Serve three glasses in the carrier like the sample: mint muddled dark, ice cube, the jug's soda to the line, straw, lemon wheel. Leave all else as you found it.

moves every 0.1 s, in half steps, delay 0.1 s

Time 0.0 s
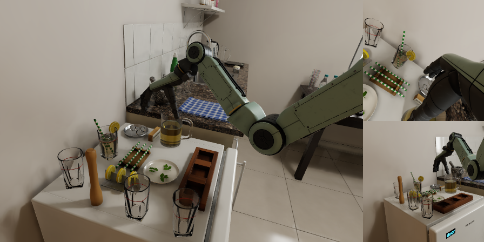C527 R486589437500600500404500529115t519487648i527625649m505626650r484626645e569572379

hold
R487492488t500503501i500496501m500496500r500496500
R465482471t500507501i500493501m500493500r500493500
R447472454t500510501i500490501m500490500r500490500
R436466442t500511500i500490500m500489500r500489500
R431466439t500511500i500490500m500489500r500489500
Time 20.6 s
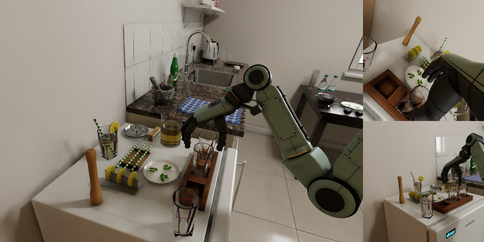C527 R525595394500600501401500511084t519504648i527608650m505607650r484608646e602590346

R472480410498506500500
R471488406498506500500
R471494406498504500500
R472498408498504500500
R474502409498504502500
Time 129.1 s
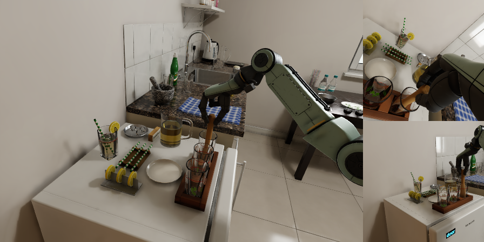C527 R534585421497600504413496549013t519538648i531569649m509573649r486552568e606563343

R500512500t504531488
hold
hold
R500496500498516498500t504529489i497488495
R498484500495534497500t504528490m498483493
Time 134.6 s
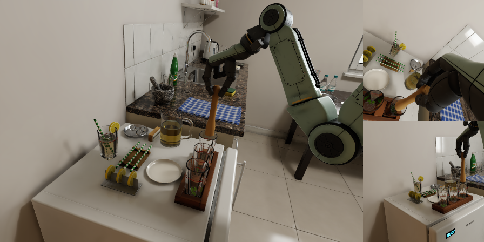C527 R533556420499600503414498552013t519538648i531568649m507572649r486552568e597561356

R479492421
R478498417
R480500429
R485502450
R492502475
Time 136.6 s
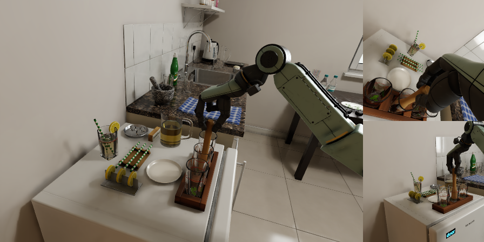C527 R528580398498600503413497549013t519538648i531568649m507572649r486552568e613563334

R494520501
R496512501
hold
hold
R500484500
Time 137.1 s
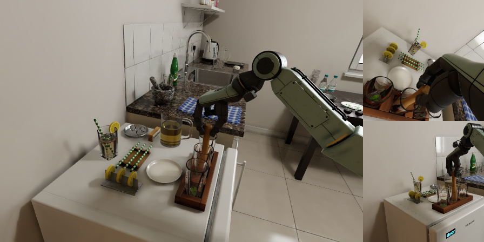C527 R527583398499600503413497549013t519538648i531568649m507572649r486552568e614563333

R500470502
R498468502
R496472501
R492484502
R489498505
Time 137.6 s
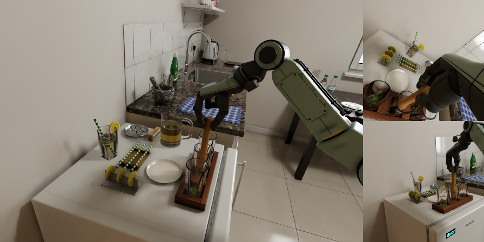C527 R526577398498600503413497549013t519538648i531568649m507572649r486552568e611563336

R493506504
R498510500
R502510500
R502510500
hold
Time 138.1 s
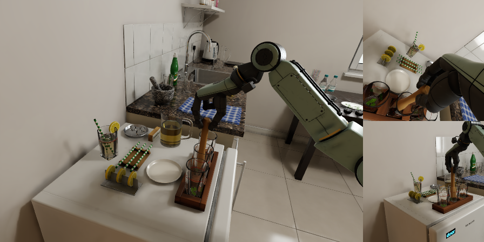C527 R525579399498600503413497549013t519538648i531568649m507572649r486552568e611563336

hold
hold
hold
hold
R502504498t502525492i497489496m501486494
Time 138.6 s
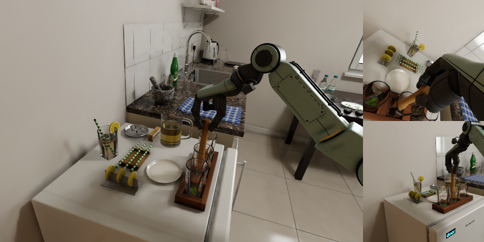C527 R525579399498600503413497549013t519538648i531568649m507572649r486552568e611563336

R505506497
R510506498
R512504497i498490496m499487494
R509504496
R505506497
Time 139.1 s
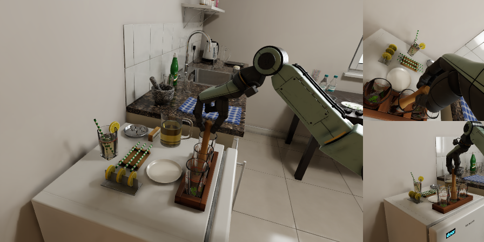C527 R527581398498600503413497549014t519537648i530568649m509573649r486552568e613563334

R504504499
hold
hold
R496506501502500502500t503529489i498488495m499485493
R494514501503500503500t504532488i497486495m499484493
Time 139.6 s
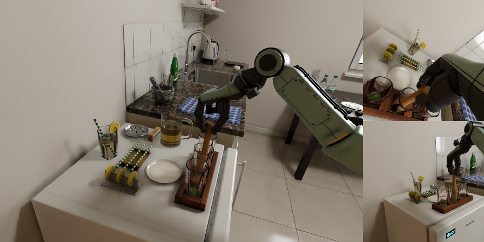C527 R528581398498600503413497549014t519538648i530568649m508573649r486552568e614563333

R496520499t504532487i497486494m499483492
R498522498
R500516500
R502514500
hold
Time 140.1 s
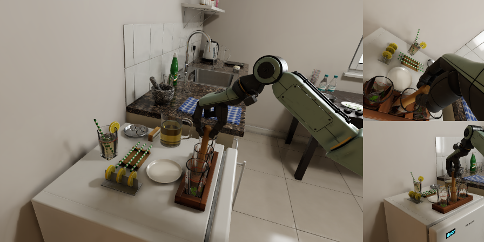C527 R527585398496600505413495549013t519539648i530569649m508573649r486552568e616563332

R500510500
R500498500
R500486500
R500494500
R502512500
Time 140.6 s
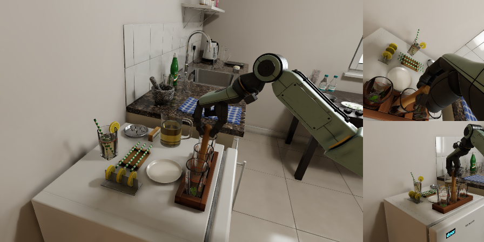C527 R527584398497600504413495549013t519538648i530569649m508573649r486552568e615563332

R502518498
R500512498
R500514500
R500510500
R500498500
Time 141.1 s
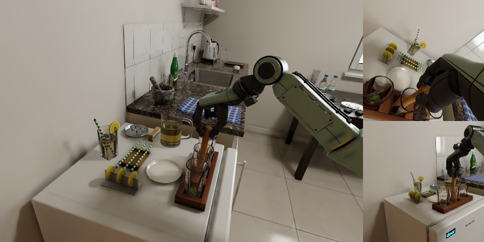C527 R527585398496600505413494549013t519539648i530569649m508573649r486552568e616563332

R500486500
R500494500
R500512500
R502518500
R502512500
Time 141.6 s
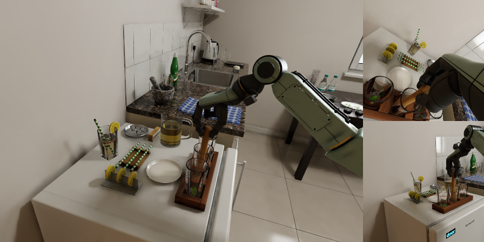C527 R527585398496600504413495549013t519538648i530569649m508573649r486552568e616563332

R500514500
R500510500
R500498500
R500486500
R500494500
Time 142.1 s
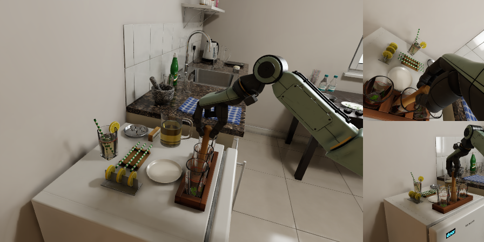C527 R527585398497600504413495549013t519538648i530569649m508573649r486552568e616563332

R500512500
R502518500
R502512500
R500514500
hold
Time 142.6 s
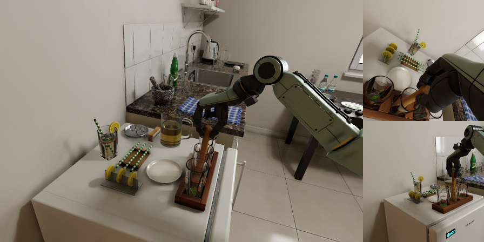C527 R527585398496600505413494549013t519539648i530569649m508573649r486552568e616563332

hold
hold
R500496500498518498500t504530488i498487495
R498484500497534497500t504529490m499484493
R496484501498538498500t504528490i498488496m499485493
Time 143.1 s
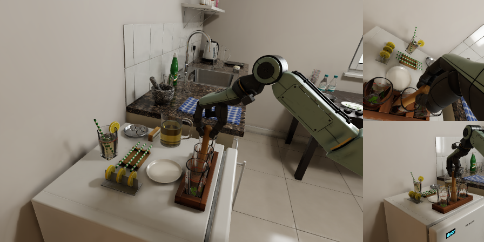C527 R527584398498600504418496557013t519538648i530569649m508573649r486552568e616563332

R498492500500532498500t503527491
R502508500500506500500t503526491i497489496
R502518498500476500500
R502516500500464500500
R502508502500462500500
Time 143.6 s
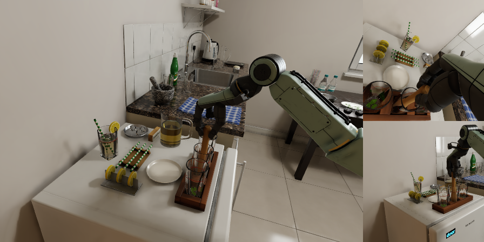C527 R527585398499600503421497561013t520538648i530569650m508573649r486552568e616563332

R502508502500460500500t503525491
R500508500500460500500
R502508500500460498500t502525491m499486494
R502506500500464498500
R502496500500478498500
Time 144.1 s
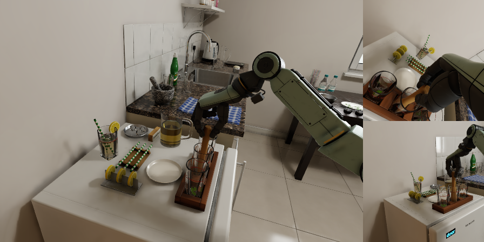C527 R527585398497600503404497528013t520538648i530569650m508572649r486552568e613563334

R500486500500494500500
R498494500500514500500
R500512500498532500500
R500514498500538500500
R500508498500538500500
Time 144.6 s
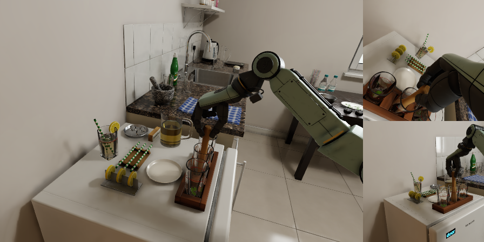C527 R527585398498600503407497538013t520538648i530569650m507573649r486552568e613563334

R498508500500538500500
R498508500500538500500
R498508498500538500500
R500506498500536498500
R500494500500522498500t501524492i499489496
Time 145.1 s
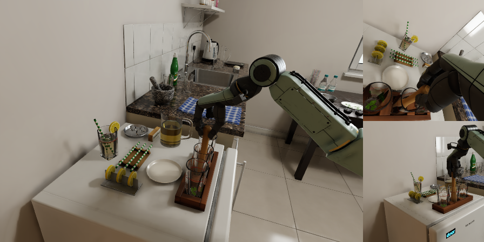C527 R527585398498600503427497568013t520538648i530569650m507573649r486552568e616563332

R500486500
R500496500500486500500
R500514500500468500500
R502516500500462500500
R504508499500460500500
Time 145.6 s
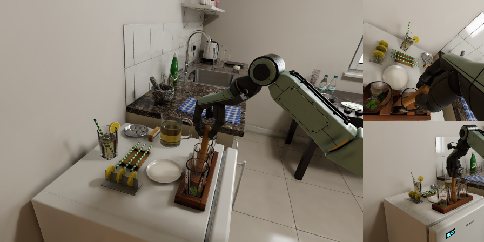C527 R527585398499600503421497561013t520538648i531569650m507573649r486552568e616563332

R502508500500460500500
R500508502500462500500
R502508502500462498500
R502506500500464498500
R502496500498476498500
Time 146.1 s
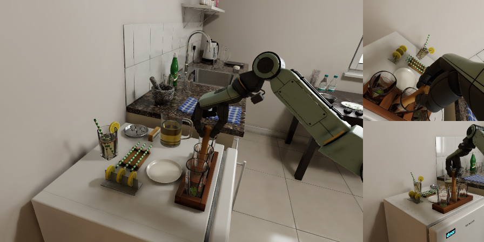C527 R527585398497600503404497529013t520538648i531569650m507573649r486552568e613563334

R500486500498494498500
R498496500500516500500
R500512498500532500500
R500514498500538500500
R500508498500538500500
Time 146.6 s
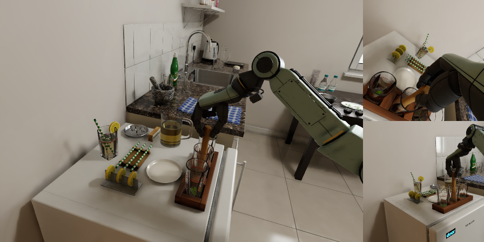C527 R527585398498600503407497537013t519538648i531568650m507573649r486552568e613563334

R498508500500538500500
R498508502500540500500
R498508500500540500500
R500506498500536500500
R500494498500522498500
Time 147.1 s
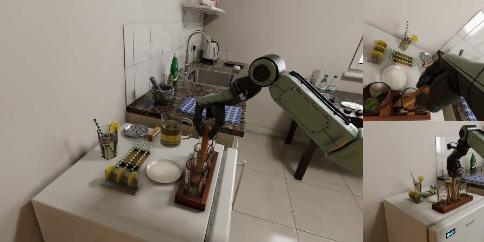C527 R527585398498600503427497568013t519538648i531568650m507573649r486552568e616563332

R500480500500506498500
R500456502500492500500
R502436500500484500500
R500422500500478500500
R500416500500474500500
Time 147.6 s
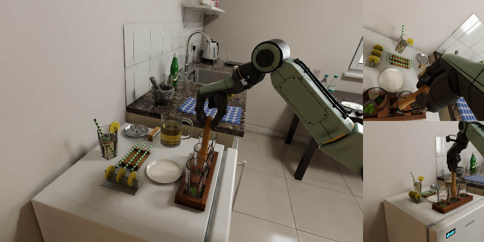C527 R527574398499600504426497567013t519538648i531568650m507573650r486552568e613563335

R500414500500474500500
R499420494500476498500
R491444469500482498500
R481472441498490498500
R477490423
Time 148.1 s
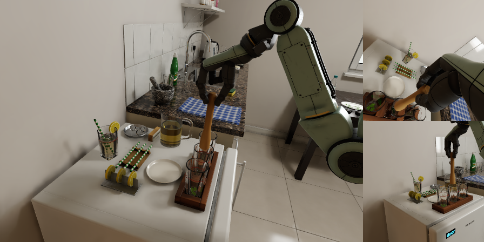C527 R525555394498600504414497550013t519538648i531568650m507573650r486552568e600563345

R476498419
R479502431
R483502450
R490500474
hold
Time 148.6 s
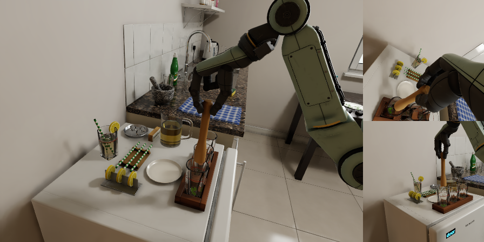C527 R520555376499600503413497550013t519538648i531568650m507573650r486552568e601563341

hold
hold
R502520500500486502500t503528489i497488495m500484492
R502540500503474503500t503531488i497487495m500482492
R502550502503470503500t503532487i497486494
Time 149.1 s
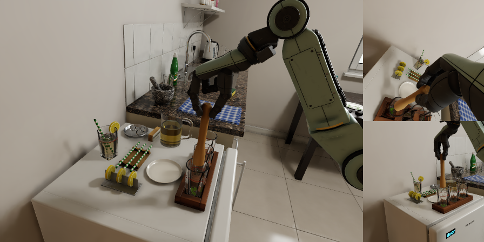C527 R520558375498600503410497543013t519538648i530568649m508573649r486552568e603563340

R502554502503468503500
R502558502500468502500
R502558500500468502500t504532488
R500556500500468502500
R502556502500470502500
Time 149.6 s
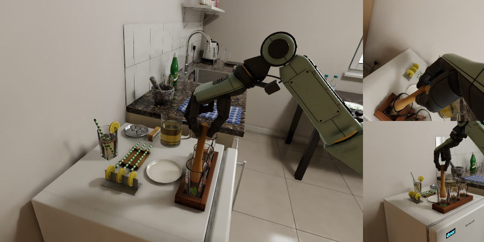C527 R520573376495600503401494514013t519538648i530568649m509573650r486552568e614563334

R502550502500474502500
R502544500500476502500
R500536500
R500526500500496500500
R500516500t504529489i498488495m498483492
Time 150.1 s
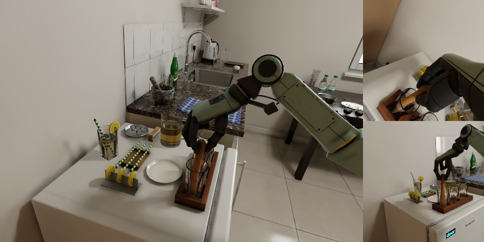C527 R520585376493600503400493494013t519538648i530568649m509573650r486552568e616563332

R502518500t504530488i497487495
Rt504531488m498482492
Ri497486495m499484493
R500502500
R502490500
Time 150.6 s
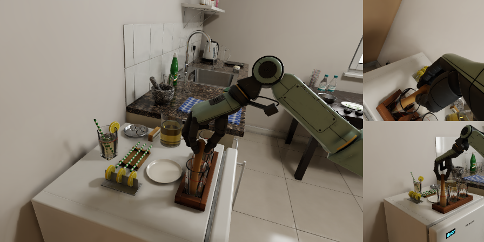C527 R520585376492600503400493494013t519539648i530569650m507573649r486552568e617563332

R500500500
R500512500t503525491i499489495m500487494r500500499
R502516500t502522492i499490496m500488495
R502516500t503525491i498489495m500487494
R500516500t503528490i497488496m500485494
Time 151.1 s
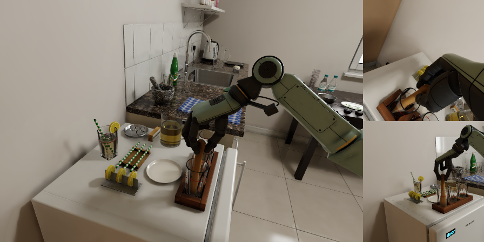C527 R521586376492600503400493494012t520540648i531568649m507574649r486552567e617563332

R500512500t503530489i497487495m500482493
R500498500
R502486500m500482492
R500496500
R500512500t502523492i498490496m500485493
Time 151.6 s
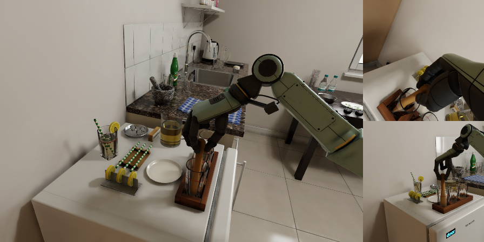C527 R520584376493600503400493494012t520540648i531568649m508574650r486552567e616563332

R500516498t502520493i498491497m500486494
R502514498t502522492i497490496
R500514500t502525491i497489496m499484493
R500510502t503528489i497487495m499482492
R500498502t503529488
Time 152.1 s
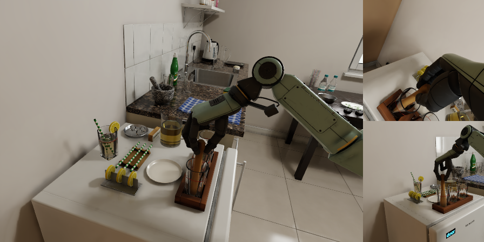C527 R520586376492600503400493494012t520540648i531568649m507574650r486552567e617563332

R500486500
R500496500t503526490i497488495m500483492
R500512500t502520494i498491497m500486494
R500516500
R500514500t502522492i498490496m500485493
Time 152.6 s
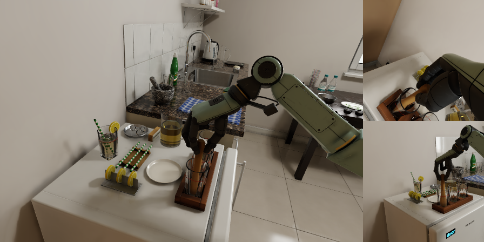C527 R520586376493600503400493494012t520540648i531568649m507574650r486552567e616563332

R500514500t502525491i497489496m500484493
Rt502528489i497488495m500483492
Rt502530488i497487495m499482492
hold
hold
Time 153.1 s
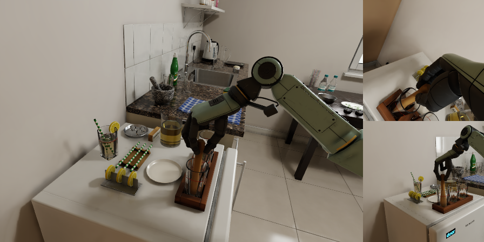C527 R520586376492600503400493494011t520540648i531567649m507574650r486552567e617563332

R500496500
R500484500
R500498500t502526490i497489495m501483492
R500518500t501520493i497492497m501486494
R502520500t501521492m500485493
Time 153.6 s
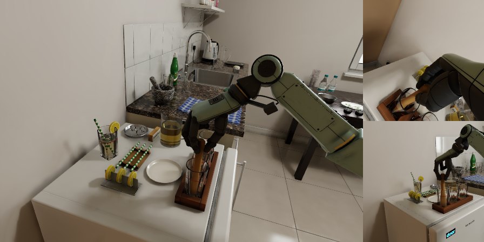C527 R520586376493600502400493494011t520540648i531567649m508574650r486552567e616563332

R502516498t502525491i497490496m499483493
R500514500t502528489i498489495m499482492
R500510500t502529489i498488495m500481492
R500496500
R500482500i497489496
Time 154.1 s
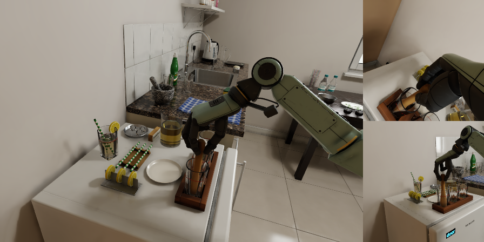C527 R521586376493600503400493494011t521540648i531566649m508574650r486552567e617563331

R500494500
R500516500
R500520500
R502514500
hold
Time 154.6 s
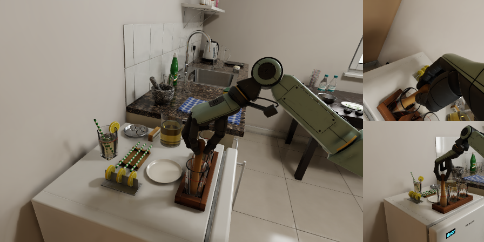C527 R520586376492600503400493494011t521540648i530566649m508574650r486552567e617563332

R500510500
R500496500
R500484500
R498494500
R500514500
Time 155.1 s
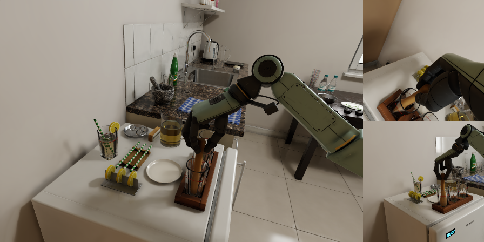C527 R520585376493600503400493494011t521540648i530566649m508574650r486552567e616563332

R502520500
R502514500
Rt501529488i498490495m499480490
hold
hold
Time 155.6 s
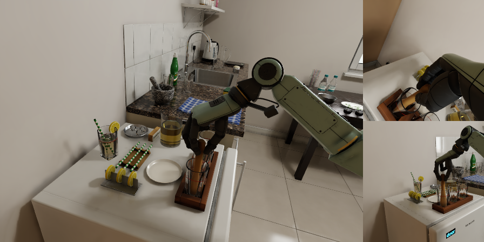C527 R520586376492600503400493494011t521540648i530566649m508574650r486552567e617563331

hold
hold
R500494500499516496500t501527490i498492497m499482492
R498478500499534494500t500525490m499483492
R496480499500540498500t500525491i498493498
